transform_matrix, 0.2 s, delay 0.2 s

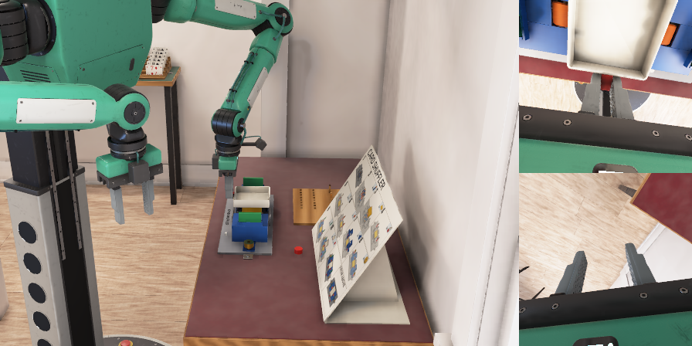R 416 -293 331, 1 1 -100, 41 91 1, 50. L 287 281 97, 0 0 -100, 43 -90 0, 13. Base. Camera 1129 -1153 902, -42 81 -41, 89 46 0
right matrix: -0.912 0.411 0.005 0.416 0.411 0.912 0.008 -0.293 -0.001 0.010 -1.000 0.331; gripper: 0.050
left matrix: 0.902 0.432 0.002 0.287 0.432 -0.902 -0.002 0.281 0.001 0.003 -1.000 0.097; gripper: 0.013
base: 0.000 0.000 0.000

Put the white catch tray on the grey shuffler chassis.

right matrix: -0.912 0.411 0.005 0.416 0.411 0.912 0.008 -0.294 -0.001 0.009 -1.000 0.331
left matrix: 0.901 0.433 -0.038 0.285 0.432 -0.901 -0.022 0.278 -0.044 0.003 -0.999 0.075; gripper: 0.000
base: 0.000 0.000 -0.001
